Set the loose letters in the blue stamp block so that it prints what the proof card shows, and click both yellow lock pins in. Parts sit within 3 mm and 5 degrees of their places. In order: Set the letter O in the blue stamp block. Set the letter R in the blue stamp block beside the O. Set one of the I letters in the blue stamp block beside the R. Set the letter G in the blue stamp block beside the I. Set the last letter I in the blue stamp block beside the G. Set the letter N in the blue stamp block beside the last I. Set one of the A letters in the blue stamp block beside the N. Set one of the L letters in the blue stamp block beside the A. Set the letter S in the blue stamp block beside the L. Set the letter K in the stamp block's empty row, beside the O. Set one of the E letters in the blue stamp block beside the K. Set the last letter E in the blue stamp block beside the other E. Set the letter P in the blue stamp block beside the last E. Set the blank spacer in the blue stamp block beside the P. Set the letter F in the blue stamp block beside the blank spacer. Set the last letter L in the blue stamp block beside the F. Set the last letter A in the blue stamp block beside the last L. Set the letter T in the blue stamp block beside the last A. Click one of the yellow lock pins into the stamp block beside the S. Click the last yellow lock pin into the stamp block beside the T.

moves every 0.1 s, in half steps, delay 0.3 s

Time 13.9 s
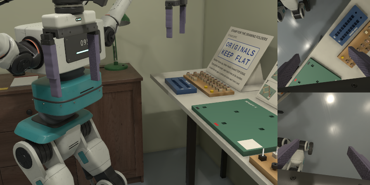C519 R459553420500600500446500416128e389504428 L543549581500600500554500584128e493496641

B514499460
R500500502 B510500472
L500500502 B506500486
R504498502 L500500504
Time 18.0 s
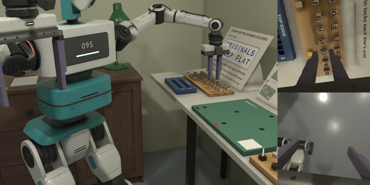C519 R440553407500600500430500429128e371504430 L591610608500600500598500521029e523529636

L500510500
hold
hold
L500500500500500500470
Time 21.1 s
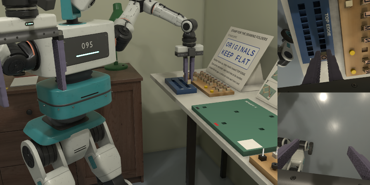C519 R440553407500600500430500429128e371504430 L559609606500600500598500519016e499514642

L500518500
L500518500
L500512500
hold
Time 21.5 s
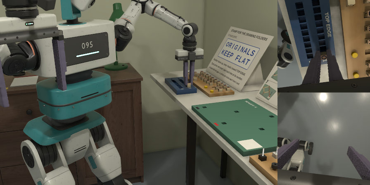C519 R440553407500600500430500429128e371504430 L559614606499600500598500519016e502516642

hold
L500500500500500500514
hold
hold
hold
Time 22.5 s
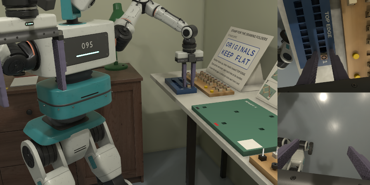C519 R440553407500600500430500429128e371504430 L559616606500600500598500519030e502516642

L555472478
L574486471500498500500
L582496466
L584498464500498500500
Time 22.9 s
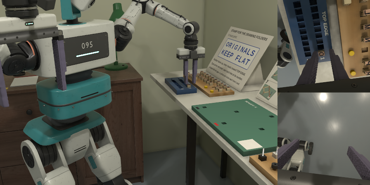C519 R440553407500600500430500429128e371504430 L564610604500600500598500519030e506517641

L586500466
L576504469500498498500
L561510476
L541512483
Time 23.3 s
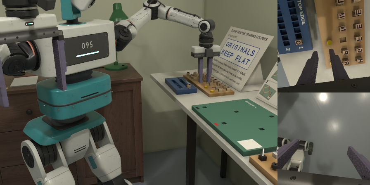C519 R440553407500600500430500429128e371504430 L580608598499600500598501520030e519525638

L525514490
L512510495
L504504498
L502500500500498500500
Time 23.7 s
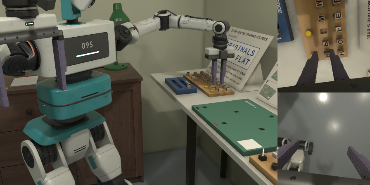C519 R440553407500600500430500429128e371504430 L594611592499600500598501521030e531539632

hold
hold
L500516500
L500530498
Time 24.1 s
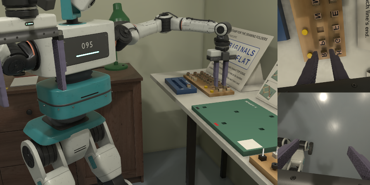C519 R440553407500600500430500429128e371504430 L595612592500600500598500521030e531540631

L500526498
L500514500500500498500
hold
hold
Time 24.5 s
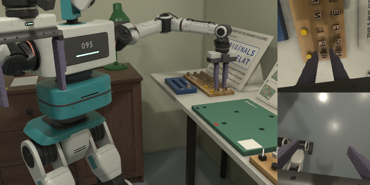C519 R440553407500600500430500429128e371504430 L595615592499600500598501522030e532541631

hold
L500500500500500500470
hold
hold
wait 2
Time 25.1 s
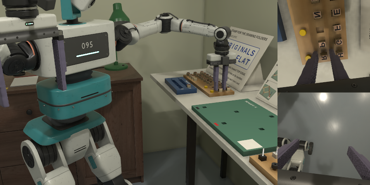C519 R440553407500600500430500429128e371504430 L595617592500600500598500522030e531540631

hold
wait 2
L500494500
L500482500
L496468502
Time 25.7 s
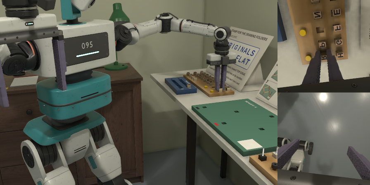C519 R440553407500600500430500429128e371504430 L595617592500600500598500522016e531540631

L490460505
L471462514500502500500
L442470530
L421480541
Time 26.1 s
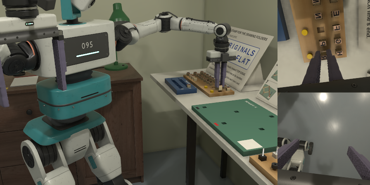C519 R440553407500600500430500429128e371504430 L594612592501600500598499522016e531539632

L411492544500502502500
L409500546
L409500546
L419500542498502502500
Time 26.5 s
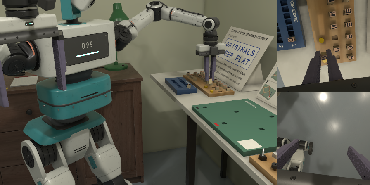C519 R440553407500600500430500429128e371504430 L578606600501600501598499520016e515522639

L436502532
L459506521
L483514509
L498514502
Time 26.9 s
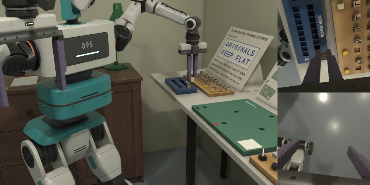C519 R440553407500600500430500429128e371504430 L562606608501600500598499519016e501515642

L500508500
hold
L500500500
hold
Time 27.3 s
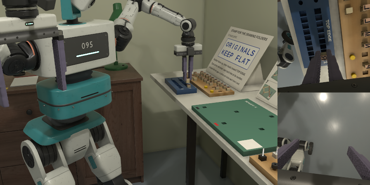C519 R440553407500600500430500429128e371504430 L558609610500600500598500519016e497514643

L500506500
L500516500
L500522500
L500522502
L500520502
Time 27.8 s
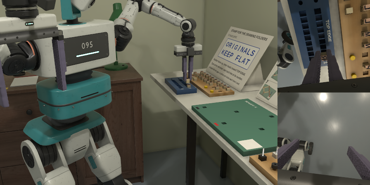C519 R440553407500600500430500429128e371504430 L558609610500600500598500519016e497514643

L500518500
L500514500
hold
L500502500
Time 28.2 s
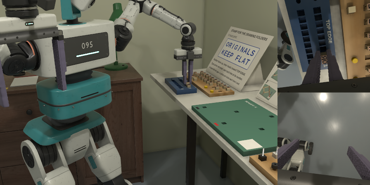C519 R440553407500600500430500429128e371504430 L558614610500600500598500519016e499515643

hold
hold
L500500500500500500514
hold
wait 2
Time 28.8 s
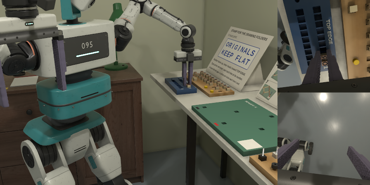C519 R440553407500600500430500429128e371504430 L558616610500600500598500519016e499515643

hold
hold
L502490504
L505472510
L514464529
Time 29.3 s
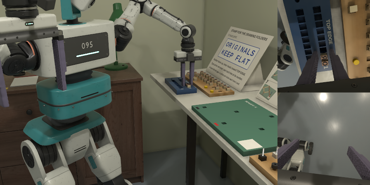C519 R440553407500600500430500429128e371504430 L558616610500600500598500519030e499515643

L528472558
L537484580
L542494587
L542498589502498500500
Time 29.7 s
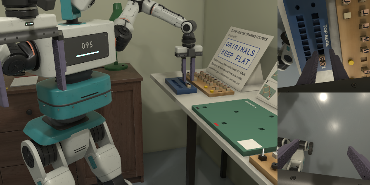C519 R440554407500600500430500429128e371504430 L562609617500600500598500519030e497515643

L542500591
L542502591
L542502591
L540504582502498498500
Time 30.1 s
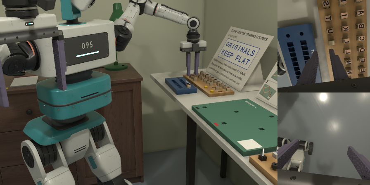C519 R440553407500600500430500429128e371504430 L570608634500600500598500520030e498517644

L530508564
L521512545502498500500
L514514525
L507512512
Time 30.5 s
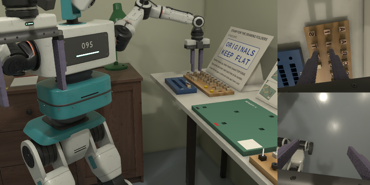C519 R440553407500600500430500429128e371504430 L578609653500600500598500521030e504523644

hold
hold
L500500500
hold
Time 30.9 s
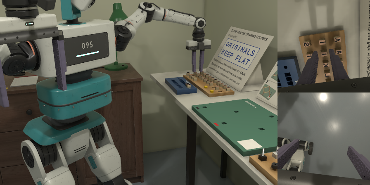C519 R440553407500600500430500429128e371504430 L580612658500600500598500521030e508527644

L500508502
L500524502
L500528500
L500518500
L500508500
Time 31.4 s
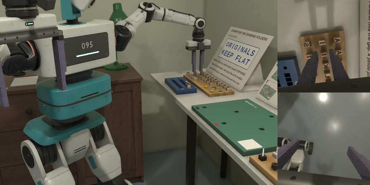C519 R440553407500600500430500429128e371504430 L580613658500600500598500521030e509528644

L500502500
hold
L500500500500500500470
L500500500
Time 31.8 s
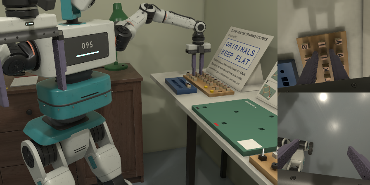C519 R440553407500600500430500429128e371504430 L580617658500600500598500521030e509528644

hold
hold
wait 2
L500498500
L500486500
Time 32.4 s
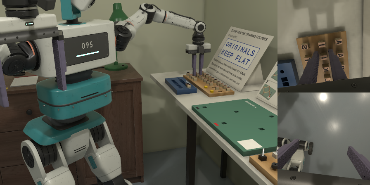C519 R440553407500600500430500429128e371504430 L580617658500600500598500521016e509528644

L500474498
L495466492
L491462483
L477466459
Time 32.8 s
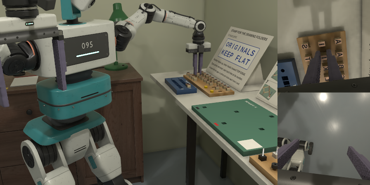C519 R440553407500600500430500429128e371504430 L580614658500600500598500521016e509528644

L466474434e462462503
L459486421e462462501
L454496415498502500500e466468498
L454502413e470476498
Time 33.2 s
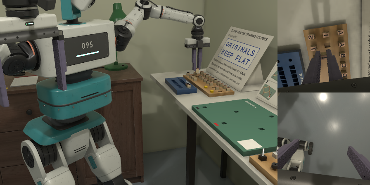C519 R440553407500600500430500429128e371504430 L577607651500600501598499521016e505524644

L454500413
L454500413498502502500
L456500417
L463502430
